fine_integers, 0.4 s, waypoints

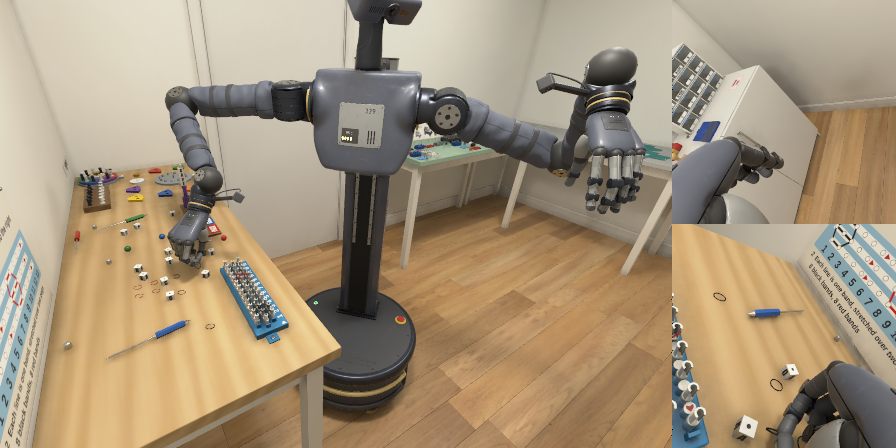R 438 -353 32, 7 0 -100, 100 -5 7, 0, tips 17 41 107, 19 51 108, 7 44 66, -10 42 59, -22 41 54. L 390 459 320, 0 0 -100, -100 0 0, 96, tips 15 12 123, 21 -106 124, 4 -106 125, -13 -107 122, -28 -104 102. Base. Camera 1032 163 530, -86 -21 -47, -25 97 3
43848,-35294,3219,22351,21352,715,0,1718,4099,10689,1910,5118,10831,656,4407,6637,-1005,4183,5922,-2178,4083,5379,38951,45911,32015,-22209,22219,-7,9600,1504,1200,12308,2111,-10566,12423,398,-10620,12530,-1255,-10691,12154,-2815,-10437,10222,0,0,0

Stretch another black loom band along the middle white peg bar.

46516,-30077,5293,22372,21318,683,58,1844,4597,10432,1977,4715,10610,653,4446,6568,-1022,4208,5920,-2139,4076,5384,38952,45921,32003,-22207,22221,-13,9600,1504,1200,12308,2111,-10566,12423,398,-10620,12530,-1255,-10691,12154,-2815,-10437,10222,-2,-1,5
